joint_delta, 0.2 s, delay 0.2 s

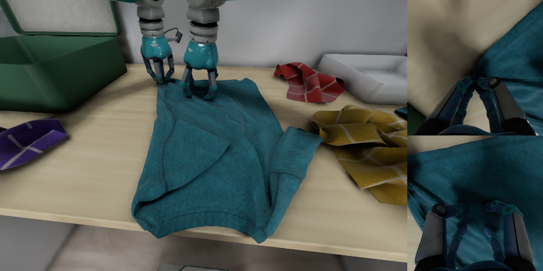R joints 83 2 -70 42 -104 76 10, 550 55 818, 10 10 -99, -71 -69 -14, 50, tips 0 -32 123, 32 0 123, 0 32 123, -32 0 123. L joints 75 26 -64 48 -109 83 -44, 619 184 818, 8 3 -100, 18 -98 -2, 0, tips 0 8 124, 7 0 127, 0 -6 124, -8 0 121. Torso joints 403. Base. Head 5 42. Camera 160 7 1001, 74 7 -67, 9 -100 0

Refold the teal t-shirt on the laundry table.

R499500500500499497500503t500500500i501500500m500502500r500500500 L525495506473511516483499t500471477i454500458m500536463r531500472 B500500500 E500499
